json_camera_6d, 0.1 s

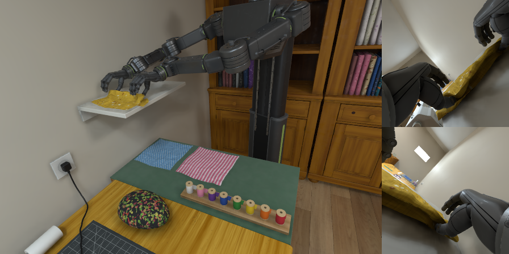R -358 -159 923, -34 94 -4, -58 -24 -78, 30, tips 13 18 104, 17 61 106, 4 61 105, -10 61 103, -23 62 92. L -220 -134 845, -39 92 1, 65 27 71, 30, tips 13 -18 104, 18 -61 105, 3 -61 105, -10 -61 102, -23 -62 92. Base. Camera 673, -9 -89 -45
{"right": {"position": [-0.358, -0.159, 0.923], "rotation": [0.742, 0.245, -0.625, -0.578, -0.239, -0.780], "gripper": 0.030, "thumb": [0.013, 0.018, 0.104], "index": [0.017, 0.061, 0.106], "middle": [0.004, 0.061, 0.105], "ring": [-0.010, 0.061, 0.103], "little": [-0.023, 0.062, 0.092]}, "left": {"position": [-0.220, -0.134, 0.845], "rotation": [-0.648, -0.289, 0.704, 0.651, 0.270, 0.710], "gripper": 0.030, "thumb": [0.013, -0.018, 0.104], "index": [0.018, -0.061, 0.105], "middle": [0.003, -0.061, 0.105], "ring": [-0.010, -0.061, 0.102], "little": [-0.023, -0.062, 0.092]}, "base": [0.000, 0.000, 0.000]}

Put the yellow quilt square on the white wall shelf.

{"right": {"position": [-0.357, -0.159, 0.924], "rotation": [0.742, 0.244, -0.625, -0.580, -0.235, -0.780], "gripper": 0.030, "thumb": [0.013, 0.018, 0.104], "index": [0.017, 0.061, 0.105], "middle": [0.004, 0.061, 0.105], "ring": [-0.010, 0.061, 0.103], "little": [-0.024, 0.062, 0.092]}, "left": {"position": [-0.220, -0.135, 0.846], "rotation": [-0.649, -0.293, 0.703, 0.651, 0.265, 0.711], "gripper": 0.030, "thumb": [0.013, -0.018, 0.104], "index": [0.018, -0.061, 0.105], "middle": [0.003, -0.061, 0.105], "ring": [-0.010, -0.061, 0.102], "little": [-0.023, -0.063, 0.092]}, "base": [0.000, 0.000, 0.000]}
